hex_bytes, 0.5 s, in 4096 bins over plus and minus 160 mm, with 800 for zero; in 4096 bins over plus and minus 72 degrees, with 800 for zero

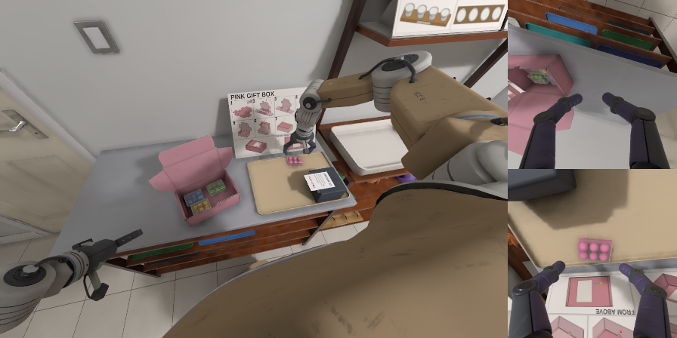R 202 565 543, 7 98 20, -100 7 1, 84, tips 0 -50 146, 0 50 147. L -354 498 142, -3 82 57, -89 24 -39, 30, tips 0 23 146, 0 -23 147. Base. Head -32 52. Camera 645, 0 79 62, 100 0 0

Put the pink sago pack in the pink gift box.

87681EA5680080080056D8008008008008008007FD7FB805800800800C2A800800800800800800800800800800800
